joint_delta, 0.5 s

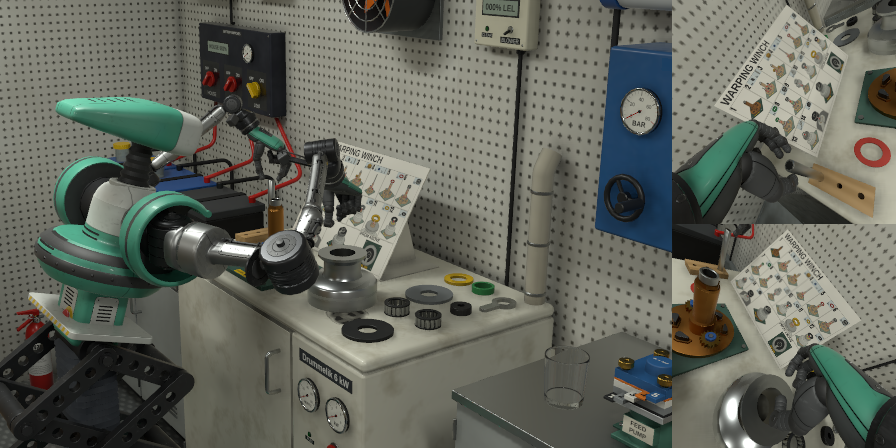R joints 106 73 -59 119 93 -81 17, 499 -227 983, 0 -1 -100, 86 50 0, 17, tips 17 24 106, 17 70 107, 6 43 74, -10 40 66, -22 39 59. L joints 93 49 -40 86 83 -91 -10, 617 252 988, 0 0 -100, -76 65 0, 32, tips 15 -23 124, 24 -70 125, 6 -70 125, -10 -40 66, -22 -39 60. Torso joints 118. Base. Camera -666 -1875 1595, 55 78 -29, 82 -58 0

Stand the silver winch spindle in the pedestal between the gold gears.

Rt500500500i500500500m500500500r500500500l500500500 L474510502513498519496499t500499500i500502500m500501500r500500500l501500499 B500500500
